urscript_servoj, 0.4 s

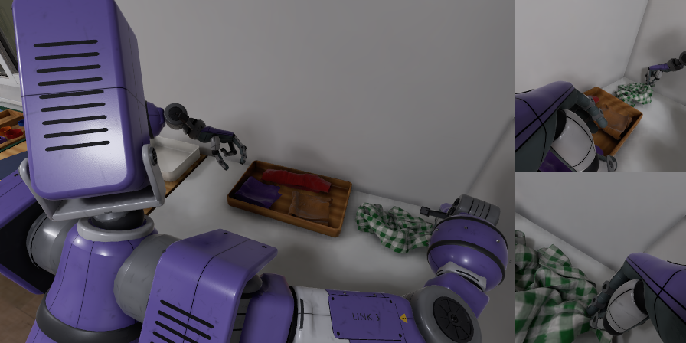R joints 83 65 -40 60 72 -53 -6, 601 -564 846, 5 -3 -100, 99 -14 5, 0, tips 13 37 125, 24 48 125, 6 49 125, -10 43 56. L joints 128 51 -97 98 133 -41 8, 520 39 986, -39 -59 -71, -82 57 -3, 40, tips 15 -19 124, 24 -74 125, 6 -75 125, -10 -40 66. Torso joints 342. Base. Camera -55 -314 1468, 71 34 -61, 41 -91 -3
servoj([1.4501, 1.1326, -0.6972, 1.0399, 1.2644, -0.9304, -0.1092]) # right
rq_move(255) # right
set_thumb([0.013, 0.037, 0.125]) # right
set_index([0.024, 0.048, 0.125]) # right
set_middle([0.006, 0.049, 0.125]) # right
set_ring([-0.010, 0.043, 0.056]) # right
servoj([2.2351, 0.8827, -1.6937, 1.7162, 2.3187, -0.7158, 0.1406]) # left
rq_move(149) # left
set_thumb([0.015, -0.019, 0.124]) # left
set_index([0.024, -0.074, 0.125]) # left
set_middle([0.006, -0.075, 0.125]) # left
set_ring([-0.010, -0.040, 0.066]) # left
set_torso([0.342])
set_base([0.000, 0.000, 0.0000])

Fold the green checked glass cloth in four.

servoj([1.4346, 1.1902, -0.6665, 1.1427, 1.2947, -0.9522, -0.0736]) # right
set_thumb([0.017, 0.057, 0.118]) # right
set_index([0.021, 0.040, 0.122]) # right
set_middle([0.005, 0.040, 0.120]) # right
set_middle([0.006, -0.074, 0.125]) # left
